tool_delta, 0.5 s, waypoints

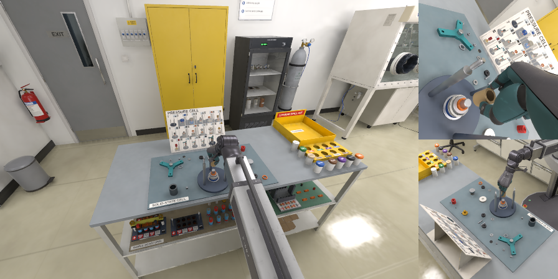R 30 594 645, 15 98 10, -58 0 82, 1, tips 15 41 121, 15 81 123, 7 32 71, -8 29 64, -17 31 57. Base. Camera 757, 0 57 82, 100 0 0

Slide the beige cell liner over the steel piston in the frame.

R505500531500500500499t501515494i501487500m500500500r500500499l501499501
